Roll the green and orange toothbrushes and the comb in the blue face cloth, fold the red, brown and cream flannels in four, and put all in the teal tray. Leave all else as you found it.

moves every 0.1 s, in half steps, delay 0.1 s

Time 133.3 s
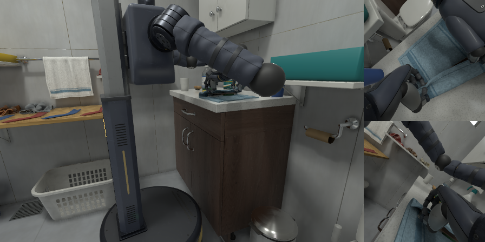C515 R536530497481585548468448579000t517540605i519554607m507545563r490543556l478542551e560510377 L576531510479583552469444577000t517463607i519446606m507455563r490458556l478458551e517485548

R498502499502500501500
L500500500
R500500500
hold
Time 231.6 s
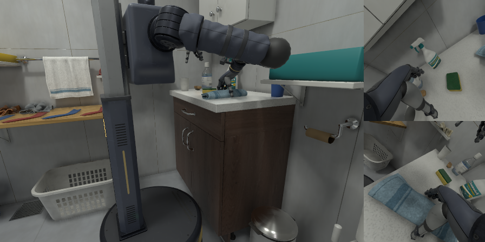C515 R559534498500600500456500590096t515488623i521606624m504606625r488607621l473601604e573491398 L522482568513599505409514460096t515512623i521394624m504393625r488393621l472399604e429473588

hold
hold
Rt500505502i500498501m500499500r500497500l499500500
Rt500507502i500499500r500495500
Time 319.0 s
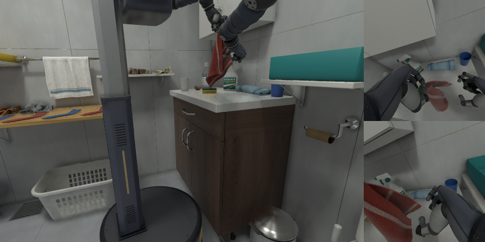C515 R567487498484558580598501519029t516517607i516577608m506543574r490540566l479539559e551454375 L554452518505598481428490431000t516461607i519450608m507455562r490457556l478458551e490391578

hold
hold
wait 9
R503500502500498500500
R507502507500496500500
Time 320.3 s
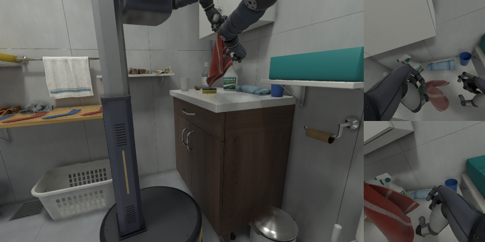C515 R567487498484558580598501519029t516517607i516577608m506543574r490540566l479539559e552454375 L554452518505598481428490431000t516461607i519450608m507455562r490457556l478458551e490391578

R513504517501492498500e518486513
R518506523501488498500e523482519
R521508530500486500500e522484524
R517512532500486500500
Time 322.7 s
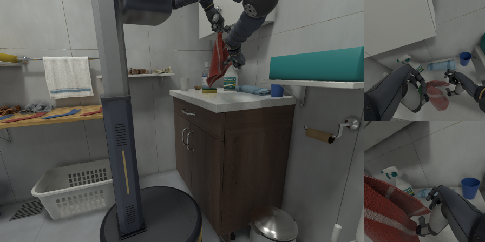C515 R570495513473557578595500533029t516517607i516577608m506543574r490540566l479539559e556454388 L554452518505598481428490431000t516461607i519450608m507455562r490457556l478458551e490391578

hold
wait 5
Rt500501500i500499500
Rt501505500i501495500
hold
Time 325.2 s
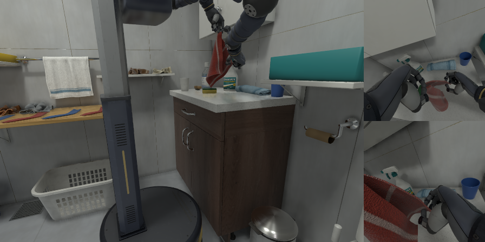C515 R570495513473557578595500533000t518535607i519552609m506543574r490540566l479539559e556454388 L554452518505598481428490431000t516461607i519450608m507455562r490457556l478458551e490391578

Rt500504499i501495498
Rt500503498i501496498
Rt501507496i501493495m500500497r500500497l500500498
Rt501511494i502489493
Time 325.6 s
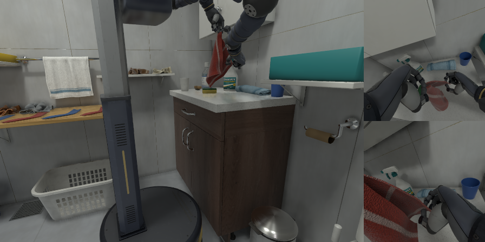C515 R570495513473557578595500533000t518535607i520552609m506543574r490540566l479539559e556454388 L554452518505598481428490431000t516461607i519450608m507455562r490457556l478458551e490391578

Ri501489493m500500497r500500497l501500497
Rm500500497r500500497
Ri502490493m500500497r500500497l501501498
Rm500500497r500500497l500500498
Rm500500497r500500497l500500498
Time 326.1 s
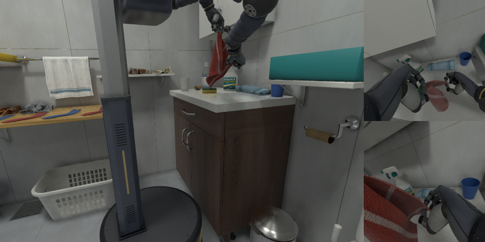C515 R570495513473557578595500533000t518536607i520551608m506544568r490540560l479539555e556454388 L554452518505598481428490431000t516461607i519450608m507455562r490457556l478458551e490391578

Rm500500497l500500498
Rm500500497r500501497l500501498
Rm500500497l500501498
Rm500501498
Rm500501498r499501499l500501499
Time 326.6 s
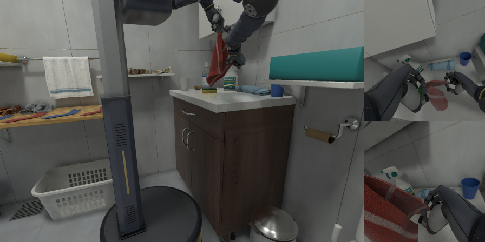C515 R570495513473557578595500533000t518536607i520551608m507544564r491541557l479540552e556454388 L554452518505598481428490431000t516461607i519450608m507455562r490457556l478458551e490391578

Rl500501499
Rr499501499
Rr500501499
Rr500502499
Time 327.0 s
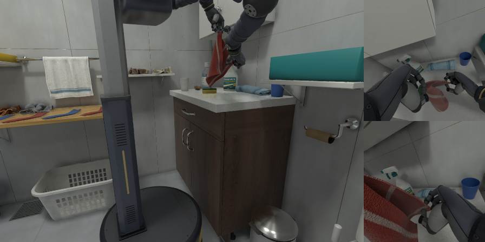C515 R570495513473557578595500533000t518536607i520551608m506545563r490542556l478542551e556454388 L554452518505598481428490431000t516461607i519450608m507455562r490457556l478458551e490391578

hold
hold
hold
hold
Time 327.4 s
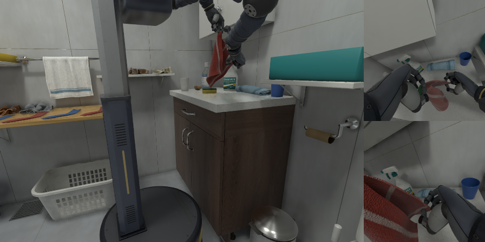C515 R570495513473557578595500533000t518536607i520551608m506545563r490543556l478542551e556454388 L554452518505598481428490431000t516461607i519450608m507455562r490457556l478458551e490391578

hold
hold
hold
hold
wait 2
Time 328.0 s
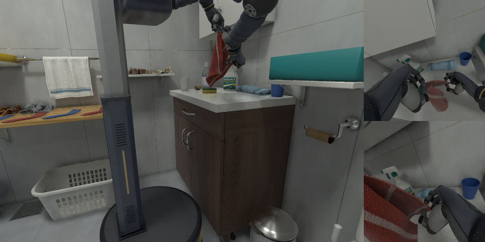C515 R570495513473557578595500533000t518536607i520551608m506545563r490543556l478542551e556454388 L554452518505598481428490431000t516461607i519450608m507455562r490457556l478458551e490391578

hold
hold
hold
hold
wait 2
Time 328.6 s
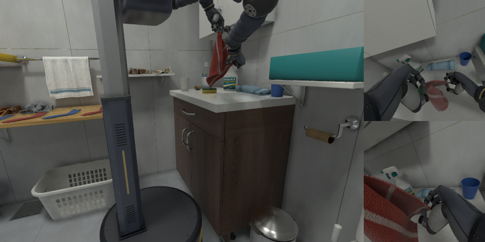C515 R570495513473557578595500533000t518536607i520551608m506545563r490543556l478542551e556454388 L554452518505598481428490431000t516461607i519450608m507455562r490457556l478458551e490391578

hold
hold
hold
hold
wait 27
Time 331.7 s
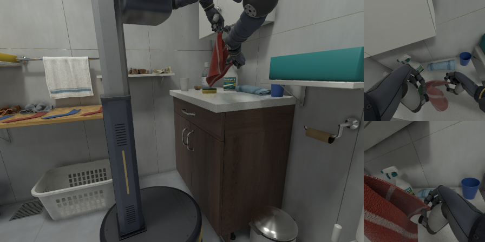C515 R570495513473557578595500533000t518536606i520551608m506545563r490543556l478542551e556454388 L554452518505598481428490431000t516461607i519450608m507455562r490457556l478458551e490391578

hold
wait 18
R500500497498500499500 L498500499500502500500
R500500493 L498502499500506500500
R501500488497500498500 L498506499501514498500
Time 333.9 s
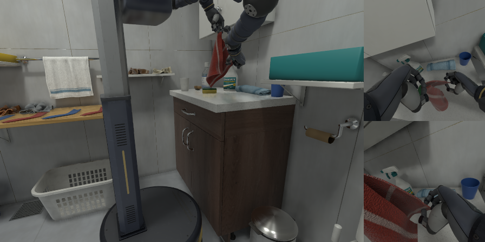C515 R570495512474558577595500533000t518536606i520551608m506545563r490543556l478542551e556454388 L554453518504598480427490432000t516461607i519450608m507455562r490457556l478458551e490391578

R502502484496500499500 L498508499501520498500
R504502478494500498500 L498508499501524498500
R503502475492500497500 L497510498502526497500
R501502474494500498500 L498512496502526497500
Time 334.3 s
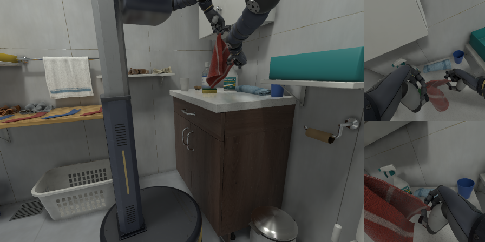C515 R571496507475562574595500532000t518536606i520551608m506545563r490543556l478542551e557452385 L553455518502598481415492448000t516461607i519450608m507455562r490457556l478458551e487393580

R501500474494500498500 L500512497502528497500
R501500474492500497500e509480484 L500510497502528497500
R503498475492500497500 L497510498502526497500
R501496474494500498500 L498510496501526498500
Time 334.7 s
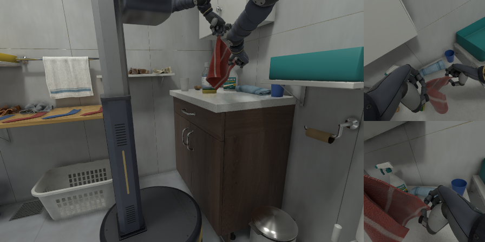C515 R571496502476566571595500532000t518536606i520551608m506545563r490543556l478542551e558448381 L553457517501599483407494465000t516462607i519450608m507455562r490457556l478458551e483395582

R503496472494500498500 L500510497501528498500e485500507
R500494473494500498500 L500510497502528497500e485498507
R500494473492500497500 L498510496502528497500
R500494473492500497500 L497512498502526497500
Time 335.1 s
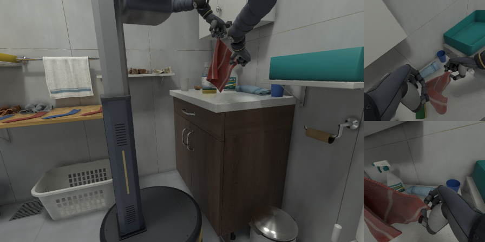C515 R571495495477570568595499532000t518536606i520551608m506545563r490543556l478542551e559445376 L553460516499599485401496485000t517462607i519450608m507455562r490457556l478458551e480395584

R501492474494500498500 L497512498502526497500
R499490474494500498500 L498510496501528498500
R499488474491498499500 L500510497501528498500t502489494
R500488473491498499500 L500510497502526497500
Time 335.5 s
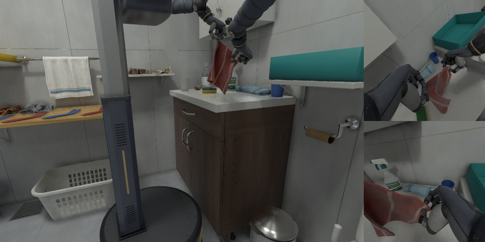C515 R572492489478574563595500532000t518536606i520551608m506545563r490543556l478542551e559441372 L552462516497599487400499509000t517462607i519450608m507455562r490457556l478458551e478396585

R499488474494500498500 L498512496502526497500
R498488476494500498500 L498512496502528497500
R496484478494500498500e505476486 L497510498501528498500
R496484478492500497500 L498510499501528498500e502490497
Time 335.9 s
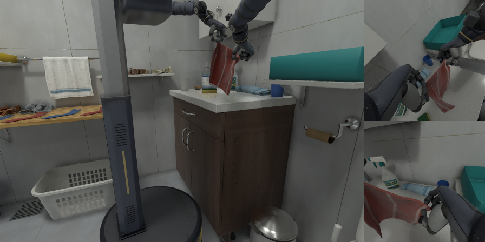C515 R571490484480577560595500532000t518536606i520551608m506545563r490543556l478542551e560436368 L552465515497599489404500527000t517462607i519450608m507455562r490457556l478458551e477397585

R495484479492500497500 L498510496502528497500
R495484479494500498500 L498510496502526497500
R495484479494500498500 L498512496501526498500
R495484479492500497500 L498512496501528498500
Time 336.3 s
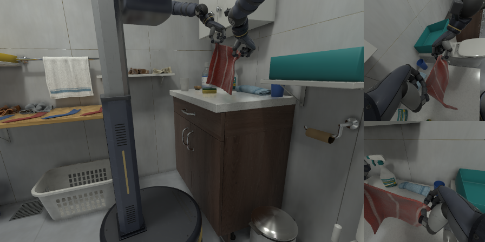C515 R570487479482581556595499532000t518536606i520551608m506545563r490543556l478542551e560432365 L551467515497600491411501546000t517462607i519450608m507455562r490457556l478458551e478395585

R493484483491498499500 L500510497502528497500
R493484485493500500500 L500510497502528497500
R495484486494500498500 L497512498504528498500
R494484488492500497500 L497510498504528498500
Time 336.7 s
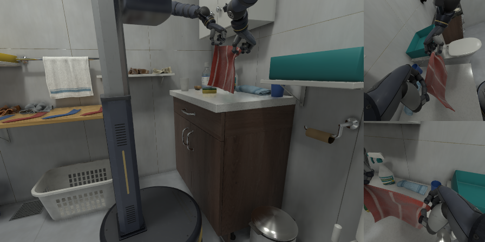C515 R569483475483584552595500532000t518536606i520551608m506545563r490543556l478542551e560429363 L551470514497600494423501564000t517462607i519450608m507455562r490457556l478458551e479396584

R492484487492500497500 L498510496502526497500
R491486489494500498500 L498512496501526498500
R493486490494500498500 L497512498501528498500
R494486491494500498500 L500510497502528497500e511512495
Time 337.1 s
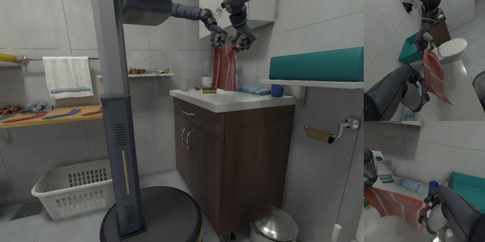C515 R567480472484587547595500532000t518536606i520551608m506545563r490543556l478542551e560427362 L551472513497600496438502579000t518462607i519450608m507455562r490457556l478458551e481400584

R493488493492500497500 L500510497502528497500e511512495
R491488491492500497500 L500510497502528497500e511516495
R492488494494498498500 L498512496503528500500
R494490495494500498500 L497510498503524500500
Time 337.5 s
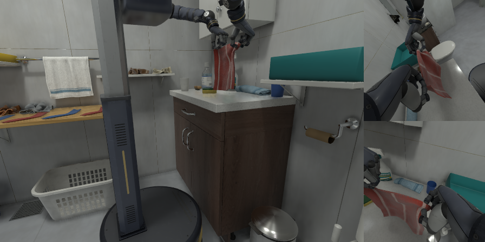C515 R566477471486589543595499532000t518536606i520551608m506545563r490543556l478542551e561425362 L551475513499600498456501590000t518462607i519450608m507455562r490457556l478458551e484403583

R494492495494500498500 L497510498501520498500
R495492496 L498506499501514498500
L500504500501510498500i502510493
hold
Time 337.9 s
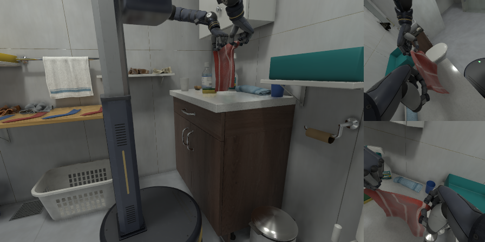C515 R565476470487591540595499532000t518536606i520551608m506545563r490543556l478542551e561424363 L551476513500600499467500595000t518462607i519450608m507455562r490457556l478458551e485405582

L498500499
hold
hold
hold
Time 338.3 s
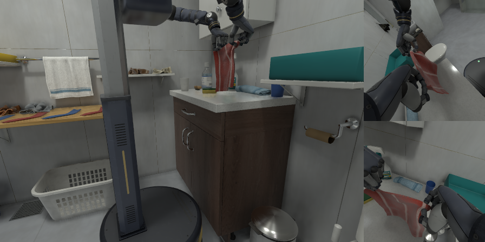C515 R565476470487591540595499532000t518536606i520551608m506545563r490543556l478542551e561424363 L550476512500600499468500595000t518462607i520450608m507455562r490457556l478458551e485405582

hold
hold
hold
hold
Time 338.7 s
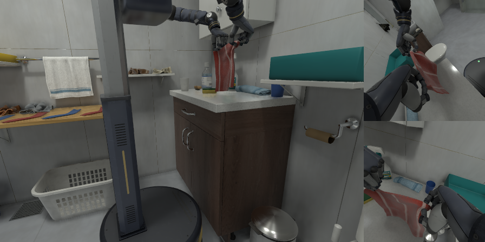C515 R565476470487591540595499532000t518536606i520551608m506545563r490543556l478542551e561424363 L550476512500600499468500595000t518462607i520450608m507455562r490457556l478458551e485405582

hold
hold
hold
hold
hold
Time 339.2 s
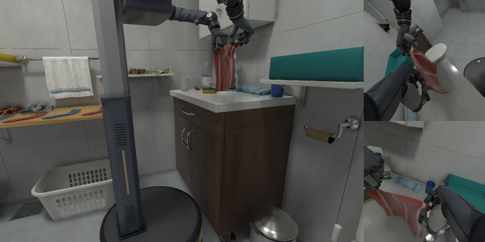C515 R565476470487591540595499532000t518536606i520551608m506545563r490543556l478542551e561424363 L550476512500600499468500595000t518462607i520450608m507455562r490457556l478458551e485405582

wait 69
R500500500497500500500 L502500501
R500500500494500498500
R503502502491500496500 L503502502
R505506504488500496500e515494523 L503504502
R505508504485500497500 L505504504
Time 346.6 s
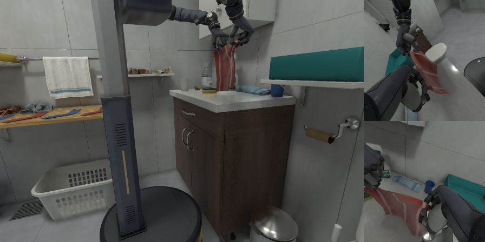C515 R566477470489593534595500532000t518536606i520551608m506545563r490543556l478542551e563424366 L551477513500600500468500595000t518462607i520450608m507455562r490457556l478458551e485406582

R506506505482500494500 L506504505
R505508506482500494500 L508506503
R505508506482500494500 L508506503
R506508505482500494500 L506504505
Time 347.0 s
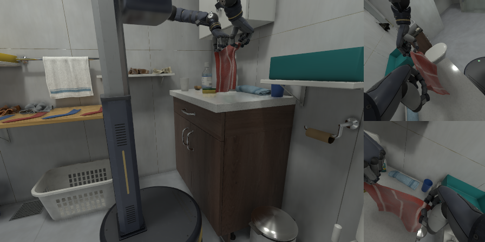C515 R567479470492597523595500532000t518536606i520551608m506545563r490543556l478542551e567424374 L552478514500600499468500595000t518462607i520450608m507455562r490457556l478458551e486407581

R506508505482500494500 L506504505
R506508505480500493500 L506504502
R506508505481500492500 L506504502
R505508504485500494500 L506504502501500498500
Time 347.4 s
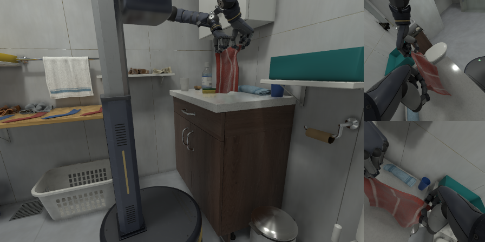C515 R569480471497600509595500532000t518536606i520551608m506545563r490543556l478542551e570424382 L554479514500600500468500595000t518462607i520450608m507455562r490457556l478458551e487408581

R505506504486500495500 L505504504
R503502502490500497500 L503502502
R502502501494500498500
hold
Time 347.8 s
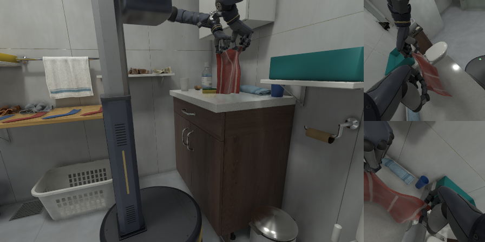C515 R570482471500600500595500532000t518536606i520551608m506545563r490543556l478542551e571424386 L555479515500600500468500595000t518462607i520450608m507455562r490457556l478458551e487408581

hold
hold
hold
hold
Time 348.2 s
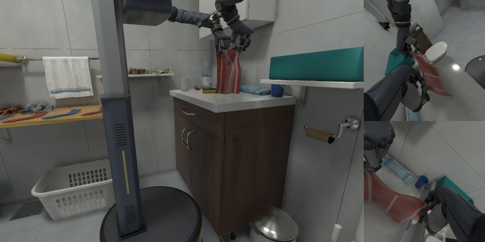C515 R570482471500600499595500532000t518536606i520551608m506545563r490543556l478542551e571424387 L555479515500600500468500595000t518462607i520450608m507455562r490457556l478458551e487408581

hold
hold
hold
hold
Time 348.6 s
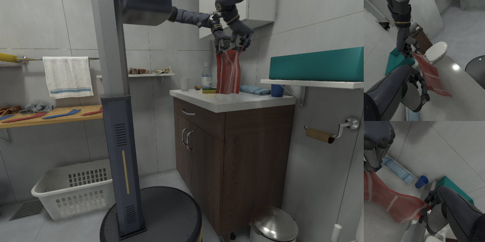C515 R570482471500600499595500532000t518536606i520551608m506545563r490543556l478542551e571424386 L555479515500600500468500595000t518462607i520450608m507455562r490457556l478458551e487408581

hold
hold
hold
L500500500
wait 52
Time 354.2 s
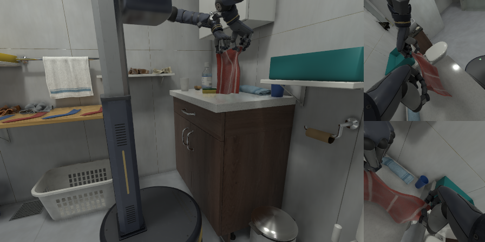C515 R570482471500600499595500532000t518536606i520551608m506545563r490543556l478542551e571424386 L555479515500600500468500595000t518462607i520450608m507455562r490457556l478458551e487408581

hold
hold
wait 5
R502504501 L502502501
R504508501 L506506502
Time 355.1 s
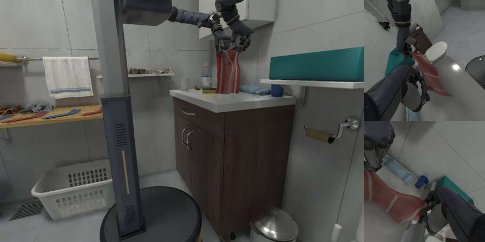C515 R570482471500600499595500532000t518536606i520551608m506545563r490543556l478542551e571424387 L555480515500600500468500595000t518462607i520450608m507455562r490457556l478458551e487408581

R507514500e500500500 L510514503
R510520500e500502497 L512520504502500501500
R507524500503500500500e497508498 L508522503
R498526499 L500524500
